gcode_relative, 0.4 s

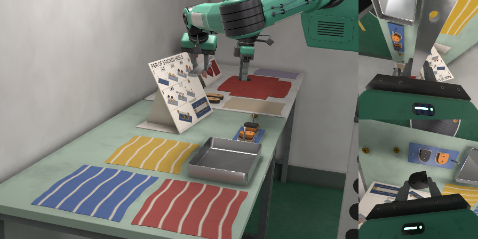R 386 -97 235, 0 1 -100, -44 90 1, 49. L 453 218 309, 8 -53 -85, 99 15 0, 30. Base. Camera -164 1933 614, 36 -90 -26, -92 -38 6

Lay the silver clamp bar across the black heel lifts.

T1 G91 G1 X-12.8 Y26.1 Z-24.5 A-0.3 B-0.3 C15.1 S36.9
T2 G91 G1 X0.0 Y0.0 Z0.0 A0.0 B0.0 C0.0 S12.2
